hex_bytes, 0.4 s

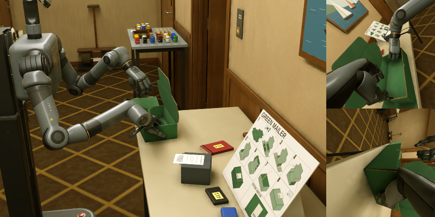R -18 776 1670, 69 71 16, -23 1 97, 4, tips 15 39 122, 25 59 123, 6 59 123, -14 59 121. L -125 635 1869, 19 98 6, -72 10 69, 33, tips 17 -22 123, 26 -72 125, 6 -72 125, -15 -72 121. Base. Camera 1605, -1 36 93, 100 2 0

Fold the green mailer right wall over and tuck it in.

800800800800800800FFF80080080080080080080080080080080080087272A6578068EF48C96D80080D8008007F38008007F38008007F3800800800800
